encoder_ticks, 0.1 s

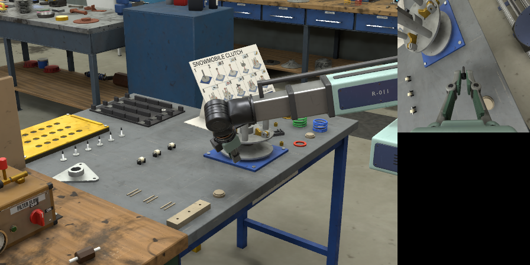R joints -36 80 78 79 -35 -95 -27, 574 225 101, 16 -59 -79, -87 30 -40, 10. Torso joints 701. Base. Camera -333 1516 795, 59 -72 -36, -78 -62 -2
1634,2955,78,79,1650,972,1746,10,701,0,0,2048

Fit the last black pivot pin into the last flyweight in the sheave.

1691,2919,80,81,1512,910,1562,0,701,0,0,2048
